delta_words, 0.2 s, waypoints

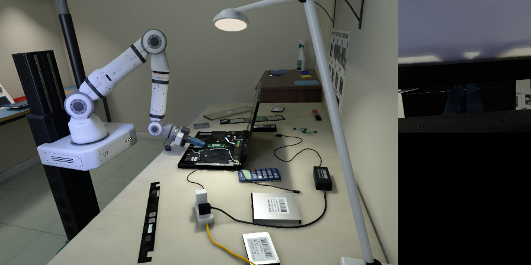R -29 477 1118, 90 42 -11, 12 1 99, 4. Base. Camera 505, -3 35 94, 100 9 0

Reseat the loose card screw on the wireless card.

R right 0 tipaway 0 open 3 B500500500
